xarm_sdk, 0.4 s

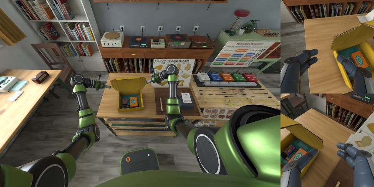R 674 -196 230, 62 29 -73, 50 -86 9, 49, tips 0 -33 146, 12 33 146, -12 32 147. L 680 184 215, 54 -30 -79, -47 -88 1, 49, tips 0 34 146, 12 -32 147, -12 -33 147. Base. Head -10 54. Camera 108 -13 833, 58 -10 -81, -17 -99 0
right.set_servo_cartesian([673.9, -196.1, 230.3, 173.1, -43.0, 35.0])
right.set_gripper_position(329)
right.move_thumb(0.0, -33.4, 145.6)
right.move_index(11.5, 32.6, 146.3)
right.move_middle(-11.5, 32.4, 146.7)
left.set_servo_cartesian([679.5, 184.0, 214.5, 179.3, -38.2, -27.7])
left.set_gripper_position(328)
left.move_thumb(0.0, 33.5, 145.5)
left.move_index(11.5, -31.8, 146.9)
left.move_middle(-11.5, -32.6, 146.7)
base.move(0.0, 0.0, 0.0)
head.move(-9.9, 53.9)

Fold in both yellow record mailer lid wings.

right.set_servo_cartesian([686.6, -193.1, 243.5, 178.1, -44.3, 34.0])
right.set_gripper_position(330)
right.move_thumb(0.0, -33.5, 145.6)
right.move_index(11.5, 32.8, 146.4)
right.move_middle(-11.5, 32.6, 146.7)
left.set_servo_cartesian([712.1, 176.0, 242.8, 181.6, -44.5, -42.0])
left.set_gripper_position(329)
left.move_thumb(0.0, 33.8, 145.7)
left.move_index(11.5, -32.1, 147.0)
left.move_middle(-11.5, -33.0, 146.5)
